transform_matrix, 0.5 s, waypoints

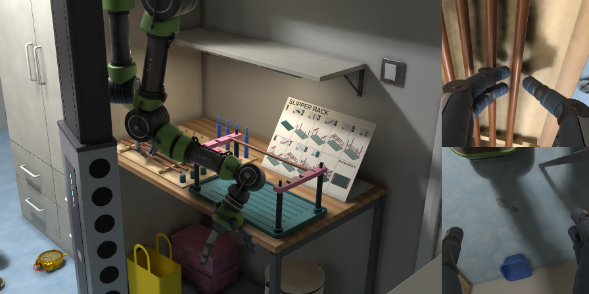R 152 -407 80, 0 0 -100, 100 0 0, 126, tips 0 -75 146, 12 74 147, -12 74 147. L 235 455 39, 17 4 -99, -95 -25 -17, 16, tips 0 18 145, 12 -15 147, -12 -16 147. Base. Camera -502 -1652 1007, 42 82 -39, 89 -45 0
right matrix: 0.002 1.000 0.001 0.152 1.000 -0.002 -0.001 -0.407 -0.001 0.001 -1.000 0.080; gripper: 0.126; thumb: 0.000 -0.075 0.146; index: 0.012 0.074 0.147; middle: -0.012 0.074 0.147
left matrix: 0.254 -0.953 0.167 0.235 -0.967 -0.251 0.040 0.455 0.004 -0.172 -0.985 0.039; gripper: 0.016; thumb: 0.000 0.018 0.145; index: 0.012 -0.015 0.147; middle: -0.012 -0.016 0.147
base: 0.000 0.000 0.000

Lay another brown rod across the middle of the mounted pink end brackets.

right matrix: 0.002 1.000 0.000 0.152 1.000 -0.002 0.000 -0.407 0.000 0.000 -1.000 0.080
left matrix: 0.254 -0.952 0.169 0.236 -0.967 -0.251 0.041 0.455 0.003 -0.173 -0.985 0.031; gripper: 0.006; thumb: 0.000 0.012 0.144; index: 0.012 -0.008 0.146; middle: -0.012 -0.009 0.147
